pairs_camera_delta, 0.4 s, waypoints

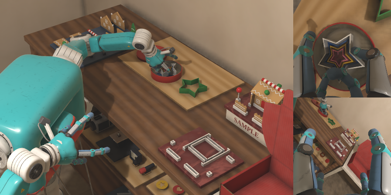R -166 115 1349, 59 -24 77, 79 38 -49, 126, tips 0 -73 123, 72 0 123, 0 72 123, -72 0 123. L 77 -124 2142, 45 52 72, 57 46 -68, 51, tips 0 32 123, 73 0 123, 0 -32 123, 17 0 79. Camera 1204, -3 -81 -59

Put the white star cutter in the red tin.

R: position x=+0 y=+0 z=+0 | L: position x=+0 y=+8 z=+6 grip=-15 thumb thumb_x=+0 thumb_y=-7 thumb_z=-2 middle middle_x=+0 middle_y=+10 middle_z=-3 ring ring_x=+0 ring_y=+0 ring_z=+0
